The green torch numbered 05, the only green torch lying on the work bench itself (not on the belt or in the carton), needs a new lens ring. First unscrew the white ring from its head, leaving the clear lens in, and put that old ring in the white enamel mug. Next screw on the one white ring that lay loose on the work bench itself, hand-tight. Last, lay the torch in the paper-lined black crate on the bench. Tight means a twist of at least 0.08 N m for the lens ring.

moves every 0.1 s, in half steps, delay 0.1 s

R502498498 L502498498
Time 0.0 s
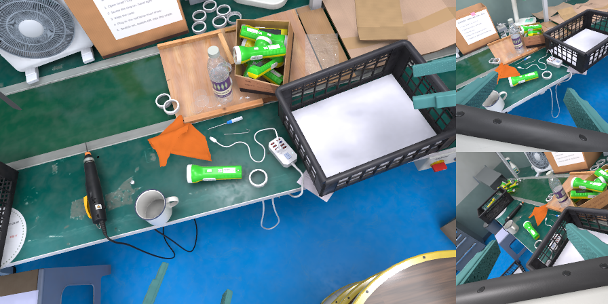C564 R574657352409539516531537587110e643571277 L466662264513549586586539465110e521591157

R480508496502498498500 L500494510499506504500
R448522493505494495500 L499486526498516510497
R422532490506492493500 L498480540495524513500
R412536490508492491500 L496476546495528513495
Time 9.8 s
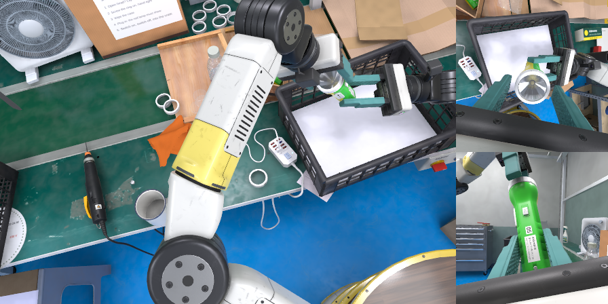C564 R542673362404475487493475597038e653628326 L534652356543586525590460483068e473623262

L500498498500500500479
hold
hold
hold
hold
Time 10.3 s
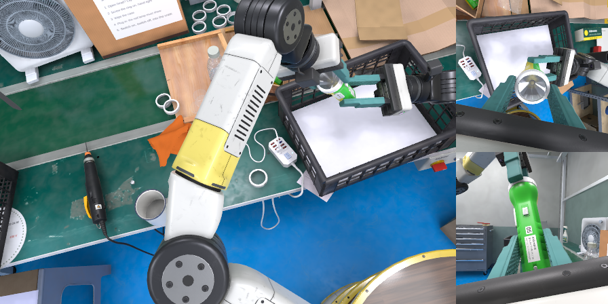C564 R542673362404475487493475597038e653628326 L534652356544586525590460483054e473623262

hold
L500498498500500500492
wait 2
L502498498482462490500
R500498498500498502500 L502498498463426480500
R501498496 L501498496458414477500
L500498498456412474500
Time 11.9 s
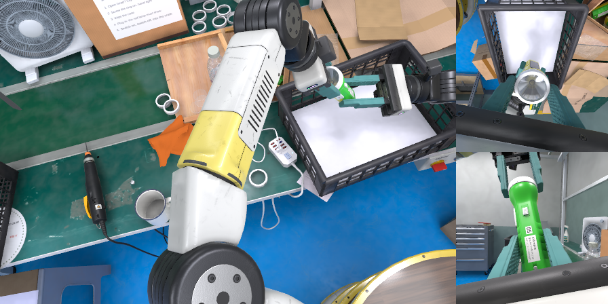C564 R542673362404476486492475597038e652628327 L534651356544586526468488594054e484598252

L501498496456414476500
R502498500500502502500 L501500496456414476500
L501500496456414474500
L501498496456414474500e523482505
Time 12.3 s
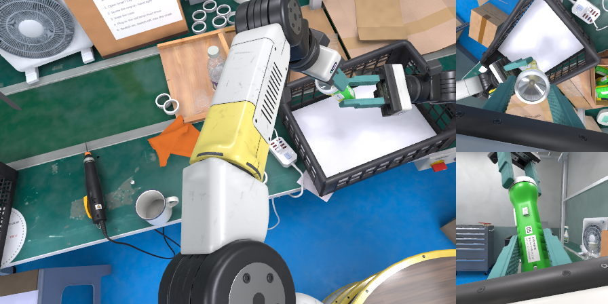C564 R542673362404475486493475597038e652628327 L534651356543586526418526551054e492590251

L501498494454416474500e510494508
L501498496454416474500e500502508
L501498496456414474500e496506507
L503498497456414474500e496506507
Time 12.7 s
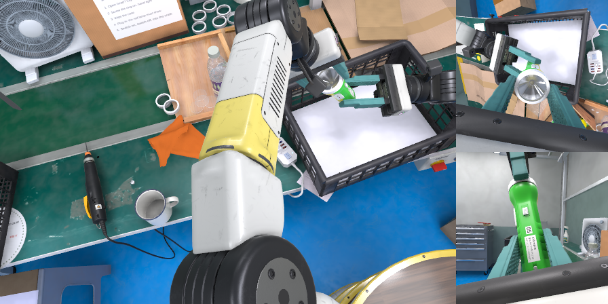C564 R542673362404475486493475596038e652628327 L533651356543587526415549478054e493588251

L503498497457414472500e496506507
L503498497457414472500e497506505
L501498494456414474500e497506505
L501498496456414474500e497506505
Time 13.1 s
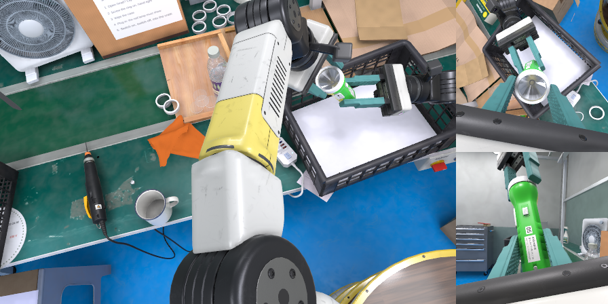C564 R542673362404475486493475596038e653628327 L533651356543587526462543418054e493588251

L503498497456414474500e496506507
L503498497456414474500e497504505
L503498497456414474500e499504506
R500498498 L501498496456414474500e499504506
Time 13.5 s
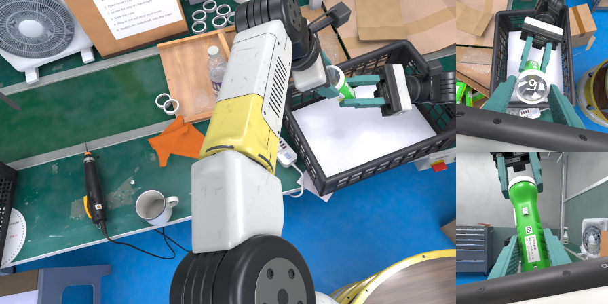C564 R542673362404474486493475597038e653629327 L533651356543587526530513405054e493588251

L501498496456414474500e497504505
L501498496460420475510e497506505
L500498498477450485509e497504505
hold
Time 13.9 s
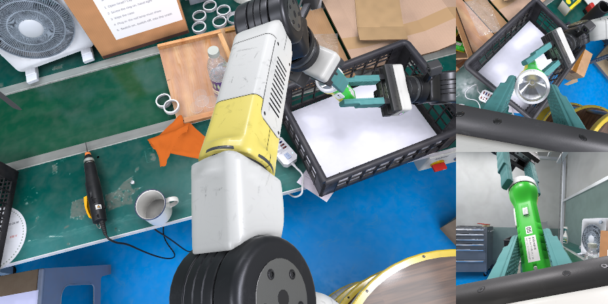C564 R542673362404475487493475597038e653628327 L533651356543586526578478441054e493588250

L500498498498498500500
hold
hold
L503498497
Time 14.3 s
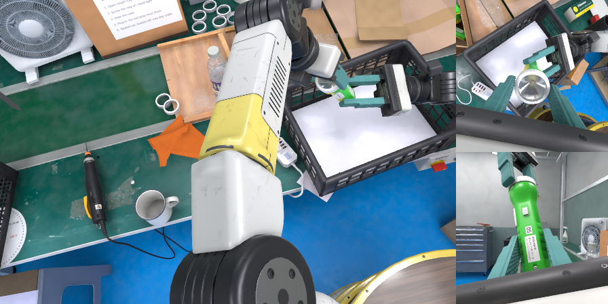C564 R542673362404475487493476597038e653628327 L533651356543587525580477444063e493588251

hold
L500498498504506501500
L500498498518536510500
L500498498533566519500
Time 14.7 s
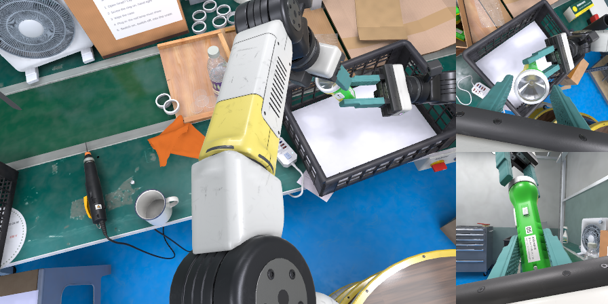C564 R542673362404475487493475597038e653628327 L533651356543586526576480439063e492590251

L501500496538576522500
L501500496540580523500
L500498498540580523500
L500498498540580523500
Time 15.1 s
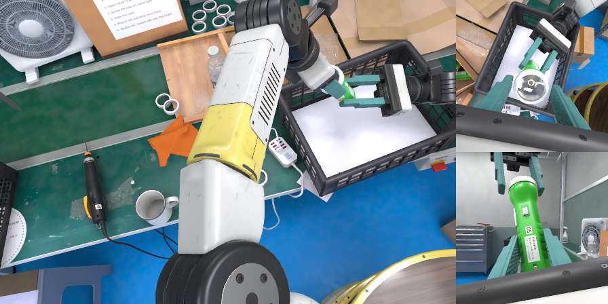C564 R542673362404475487493475597038e653628327 L533651356544586525529513405063e485597252

L502498498540580523500
L503500497540578525500e472546518
L501500496540578525500e473546519
L500498498540580523500
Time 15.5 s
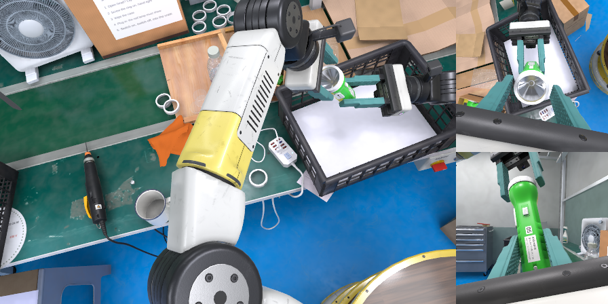C564 R542673362404475487493475597038e653628327 L534651356543587526466542416063e479606255

L500498498540580523500
L502500498540580523500
L502500498540580525500
L502498498536574522500e489542524
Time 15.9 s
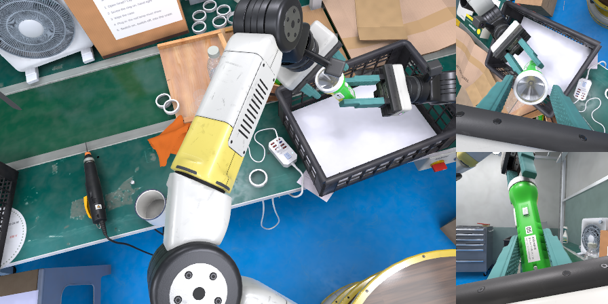C564 R542673362404475487493475597038e653628327 L533651356544586526419550468063e475615258

L503498497522546513500
hold
hold
L500498498500498500460
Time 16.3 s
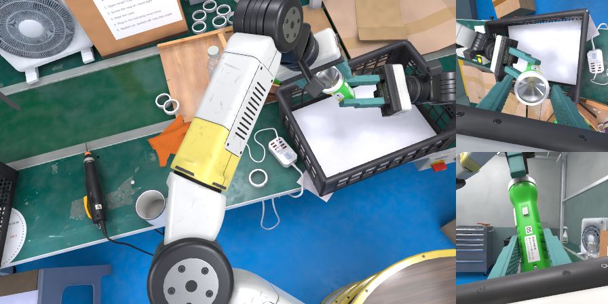C564 R542673362404475487493475597038e653628327 L534651356544586525411545499063e474618260

L500498498500500500460
L500500498500500500460
hold
L501498496500500500490
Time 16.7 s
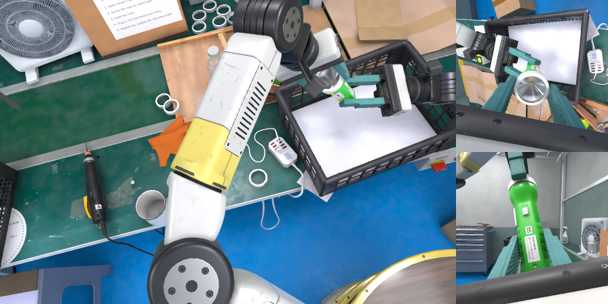C564 R542673362404475487493475597038e653628327 L533651356544586525411545499054e474618260

L501498496500500500490
L502498498498494500490
L502498498484466490500
L500500498467436481500
L500498498462422478500e516466491
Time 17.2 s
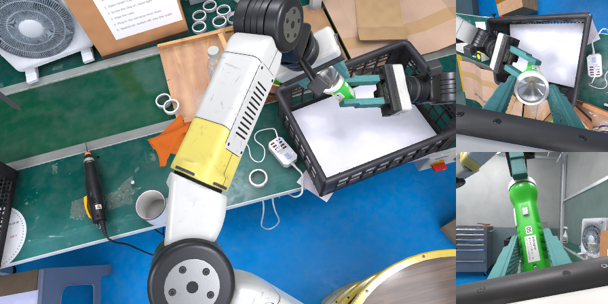C564 R542673362404475487493475597038e653628327 L533651356544586525416549479054e475614258

L501498496460420477500e518464492
L501498496460420477500e520462492
L500498498459420479500e524462493
L500498498459420479500
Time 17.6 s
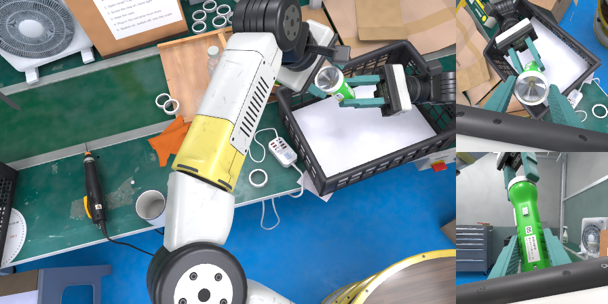C564 R542673362404475487493475597038e653628327 L533651356544586526457545422054e479606255

L501500496460420477500
L501500496460420477500
L501498496460422477500
L501498496460422477500
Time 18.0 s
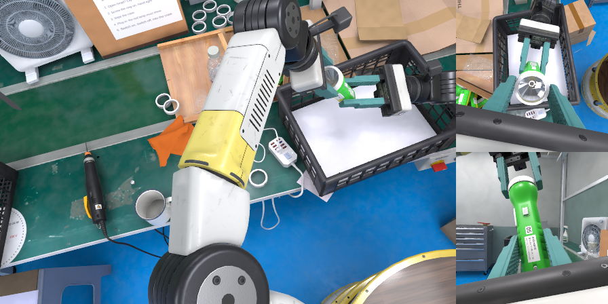C564 R542673362404475487493475597038e653628326 L533651356544586526520519404054e485596252

L501498496458420477500
L501498496458420477500
L501498496461428480500
L499496496478456489500
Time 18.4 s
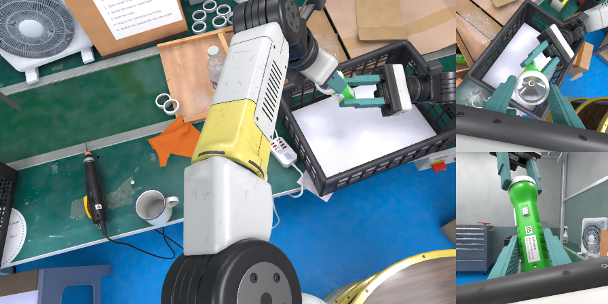C564 R542673362404475486493475597038e652628327 L533651356544586526568487427054e491590251

L497492495493486496500
hold
hold
hold
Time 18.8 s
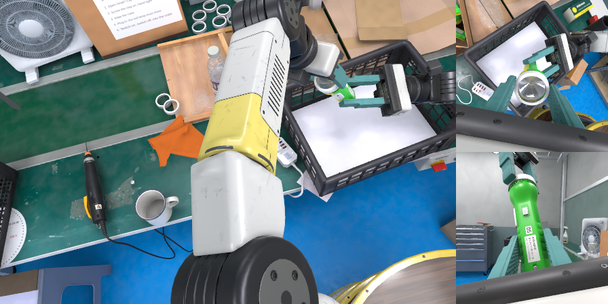C564 R542673362404475487493475597038e653628327 L533650356544586525579476444054e494588250

L490478490
L475458482500500502500
L455460482499500504500
L438476485497502505500
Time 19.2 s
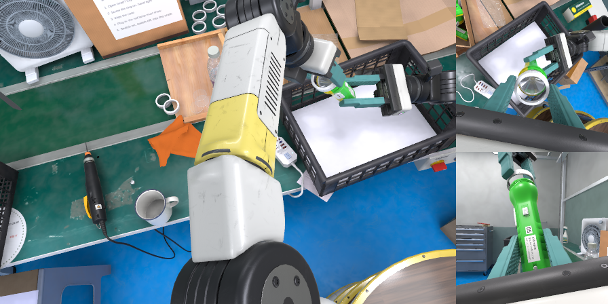C564 R542673362404475487493475597038e653628327 L529644354543587525580477444054e494586248

L417492486494502509500
L401502485494502511500
L399518485493502513500
L405536486493502513500
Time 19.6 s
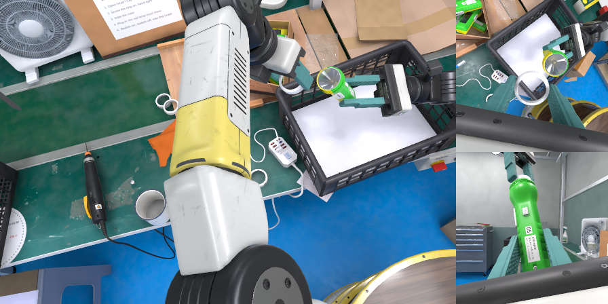C564 R542673362404475487493475597038e653628327 L509644351537590521580480444054e491590249

L417556488493502515500
L427572489493502515500
L437582491493502513500
L444588492495500513500e463548513
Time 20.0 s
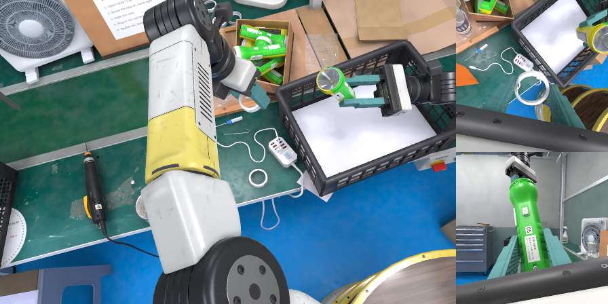C564 R542673362404475487493475597038e653628327 L491657349528595515581485443054e486596252

L448590493495500513500e461552512
L449590491495502513500
L451590492493502513500e473548519
L450590494493502513500e469556520
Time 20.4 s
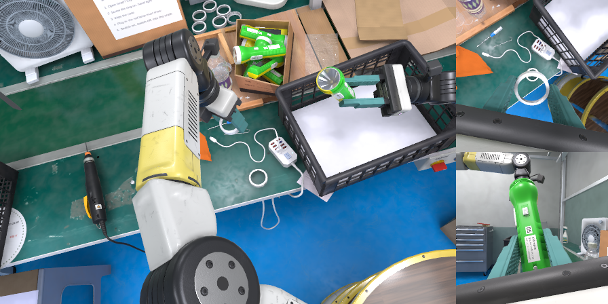C564 R542673362404475487493475597038e653628327 L478678348519598511581490443054e478607254

L450590494496502511500
L450588494496502511500e475556519
L451588492493502513500e475564519
L450590494493500513500e479562522
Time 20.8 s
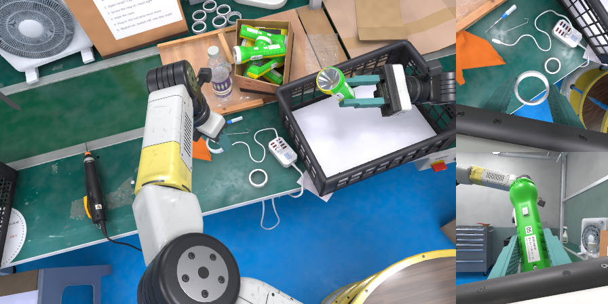C564 R542673362404475487493475597038e653628327 L467699347511599506581494442054e472619257

L452590494495500513500e479568520
L454590494496502511500e482568519
L462594494496502509500
L475594495498502508500
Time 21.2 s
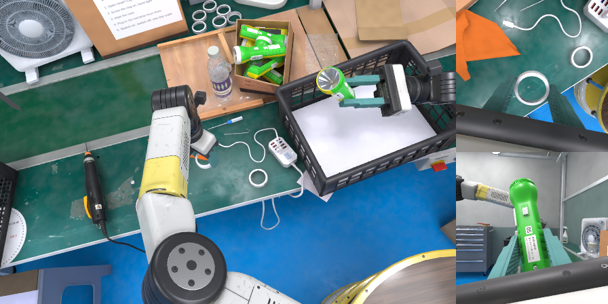C564 R542673362404475487493475597038e653628327 L456720346503600501581498441054e468633261

L486584497499500506500
L497572497
L502556498
L502542498
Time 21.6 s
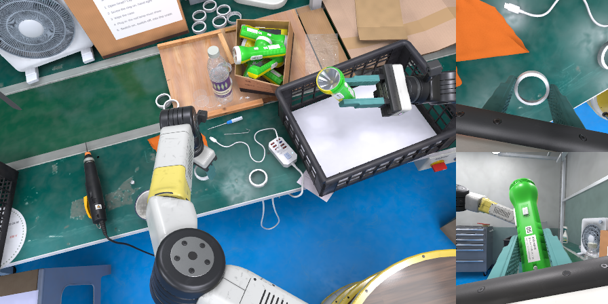C564 R542673362404475487493475597038e653628327 L453738346500600499581500441054e467642263

L500530498
L500524498
L502512498
hold
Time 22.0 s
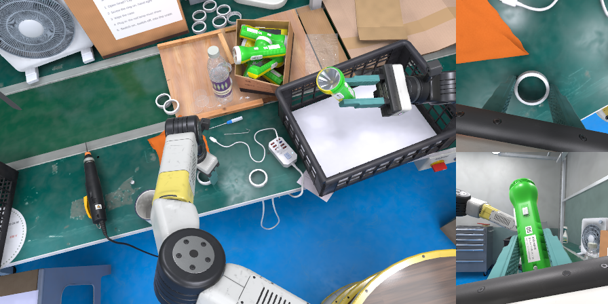C564 R542673362404475487493475597038e653628327 L453745346500600500581500441054e467645264

R502498498
hold
L502500498500500500510
L502500498500500500509
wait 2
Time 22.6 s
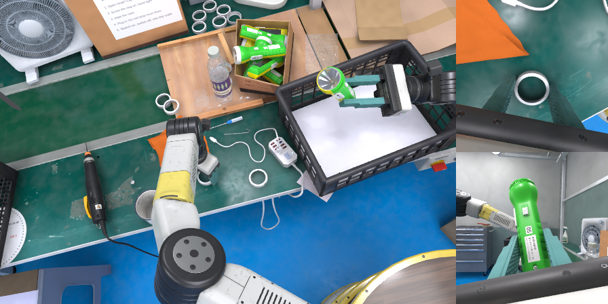C564 R542673362404475487493475597038e653628327 L453745346499600500581500441054e467645264

hold
hold
L502494498
L502480498
